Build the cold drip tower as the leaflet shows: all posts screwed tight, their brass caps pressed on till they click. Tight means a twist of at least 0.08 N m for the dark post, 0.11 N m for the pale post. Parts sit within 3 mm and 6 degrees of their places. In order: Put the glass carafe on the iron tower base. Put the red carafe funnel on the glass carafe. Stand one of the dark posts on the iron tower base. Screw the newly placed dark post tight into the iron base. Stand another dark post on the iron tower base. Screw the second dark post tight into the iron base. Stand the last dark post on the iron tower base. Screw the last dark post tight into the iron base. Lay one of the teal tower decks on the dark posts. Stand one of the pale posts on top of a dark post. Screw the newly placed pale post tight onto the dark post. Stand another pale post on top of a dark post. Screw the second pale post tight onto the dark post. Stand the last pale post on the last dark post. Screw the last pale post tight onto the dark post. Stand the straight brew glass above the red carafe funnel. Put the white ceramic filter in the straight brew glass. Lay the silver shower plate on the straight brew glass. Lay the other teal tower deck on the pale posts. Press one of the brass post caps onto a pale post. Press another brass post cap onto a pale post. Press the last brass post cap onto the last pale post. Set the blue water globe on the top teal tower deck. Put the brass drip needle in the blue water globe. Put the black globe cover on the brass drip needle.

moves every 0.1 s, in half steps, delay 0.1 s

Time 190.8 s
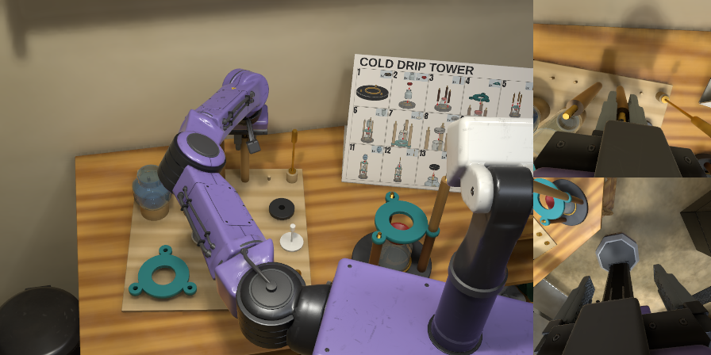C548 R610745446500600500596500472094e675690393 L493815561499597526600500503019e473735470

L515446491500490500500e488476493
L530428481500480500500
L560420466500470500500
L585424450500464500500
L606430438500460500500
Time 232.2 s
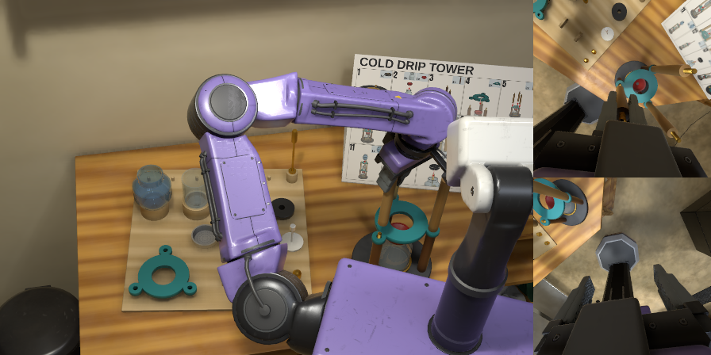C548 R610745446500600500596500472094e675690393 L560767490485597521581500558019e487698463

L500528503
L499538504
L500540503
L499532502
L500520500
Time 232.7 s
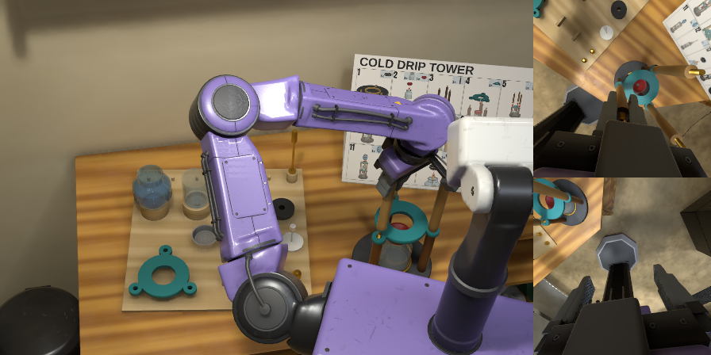C548 R610745446500600500596500472094e675690393 L560771490485597521581500558019e487700464

hold
hold
hold
hold
L500508500e499508504
L500514500502500501500e502510507
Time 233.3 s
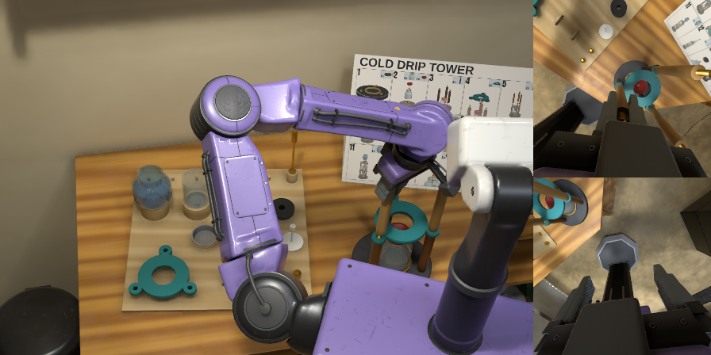C548 R610745446500600500596500472094e675690393 L560774491485597521582500558019e487701465

L498520499e504512508
L498522499e505510507
Le503508505
L500510500
hold
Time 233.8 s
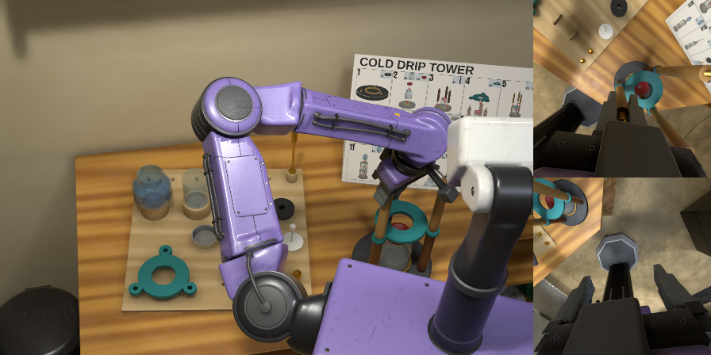C548 R610745446500600500596500472094e675690393 L560777491485596521582500558019e488703466

L501504498
hold
hold
L501504498500500500510
hold
hold
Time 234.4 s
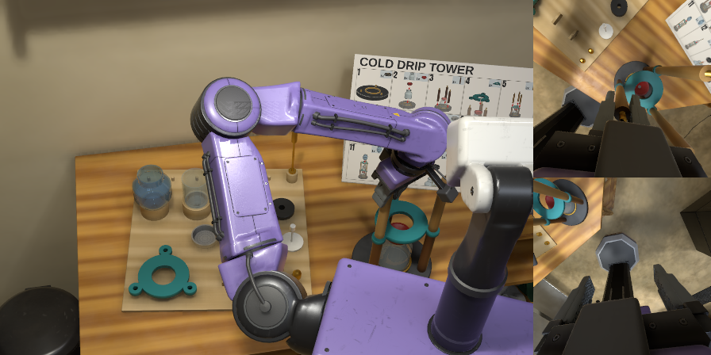C548 R610745446500600500596500472094e675690393 L560777490485597521582500558024e488703466

hold
L500498500494500495500
L501498498481500488500
L502500497470500479500
L504500495464500474500
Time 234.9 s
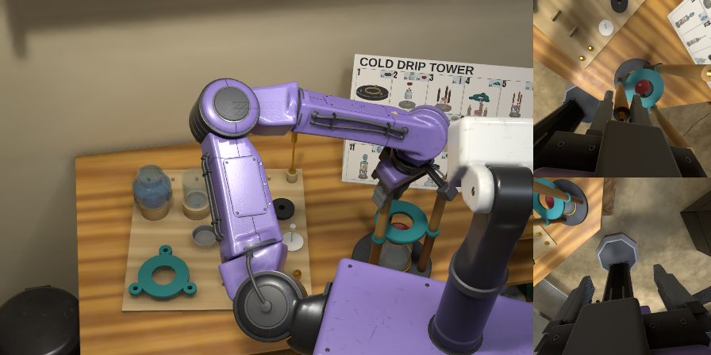C548 R610745446500600500596500472094e675690393 L560778490488598517582500558029e487704466

L502500494467492477500
L501500496478480483500e474522500
L501500496487466490500
L501500498495458496500
L501500498498462499500
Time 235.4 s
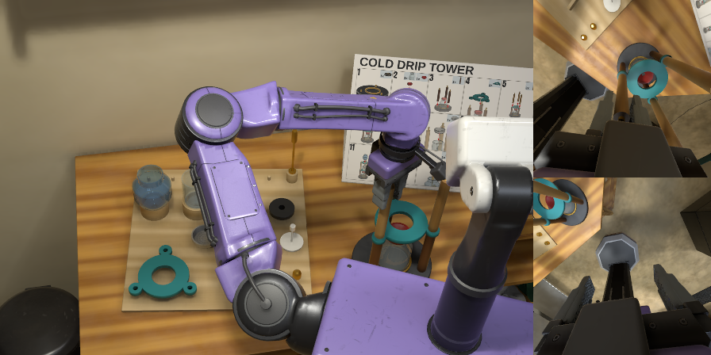C548 R610745446500600500596500472094e675690393 L560778489499600500575500566029e481708466

L501498498500474500500
L500500500
hold
L500500500500498500484
hold
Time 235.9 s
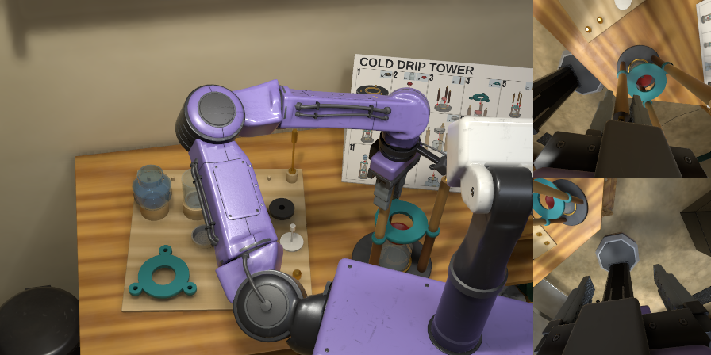C548 R610745446500600500596500472094e675690393 L560778489499600500565500576028e482707466

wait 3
L500500500500500500490
hold
hold
L500500500500526500500e495512503
L500500500500554500500
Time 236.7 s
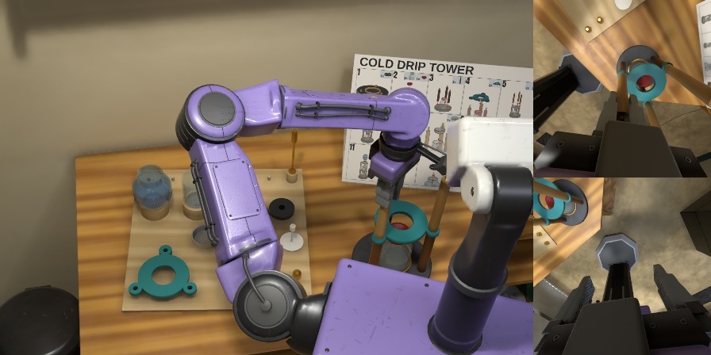C548 R610745446500600500596500472094e675690393 L560778489499600500565500576019e482707466

L500500500500598500500e487538513
L500500500500630500500
L500500500500654500500e485552516
L500500500500666500500
L500500500500670500500e489554514
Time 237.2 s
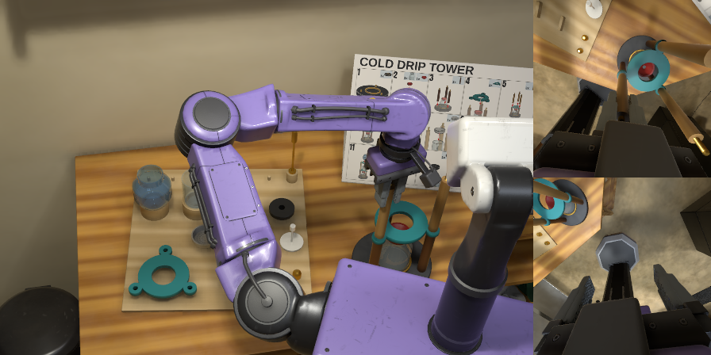C548 R610745446500600500596500472094e675690393 L560778489499600500596500527019e480712468

L500500500499672502500
L500500500499672502500e495556513
L500500500499672502500
L500500500499672502500e497552510
L500500500499672502500
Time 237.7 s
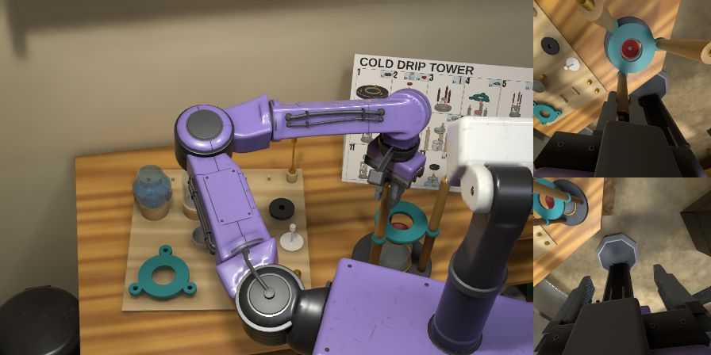C548 R610745446500600500596500472094e675690393 L560778489500600500567500426019e479722470

L500500500499672502500e501550508
L500500500499672502500
L500500500499672502500e502552507
L500500500500672500500
L500500500500672500500e508554506
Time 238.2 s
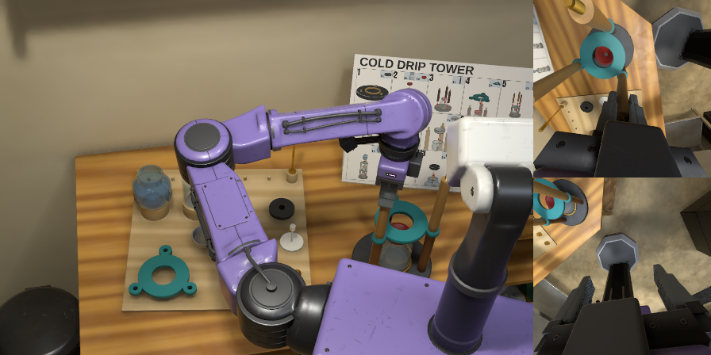C548 R610745446500600500596500472094e675690393 L560778489500600500473500404019e479731472

L500500500500672500500
L500500500500672500500e510558503
L500500500500672500500
L498500499500672500500e513560500
L498500499500672500500
